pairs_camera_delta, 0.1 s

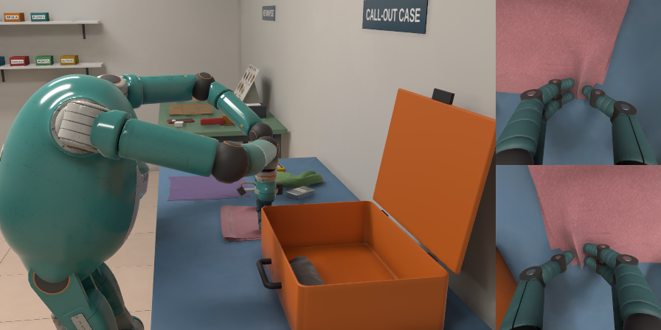R 53 181 1574, 1 96 27, -9 -27 96, 13, tips 0 -15 145, 12 15 146, -12 15 146. L 43 131 1751, 1 96 27, -9 -27 96, 11, tips 0 14 145, 12 -14 146, -12 -14 146. Base. Camera 1419, -1 -96 -27

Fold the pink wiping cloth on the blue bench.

R: position x=-1 y=+2 z=+4 rotation rx=-0.2 ry=-0.1 rz=+0.0 grip=-7 thumb thumb_x=+0 thumb_y=+5 thumb_z=+0 index index_x=+0 index_y=-3 index_z=+1 middle middle_x=+0 middle_y=-4 middle_z=+0 | L: position x=+0 y=+3 z=-1 rotation rx=+0.3 ry=+0.0 rz=+0.0 grip=-8 thumb thumb_x=+0 thumb_y=-5 thumb_z=+0 index index_x=+0 index_y=+4 index_z=+0 middle middle_x=+0 middle_y=+5 middle_z=+0
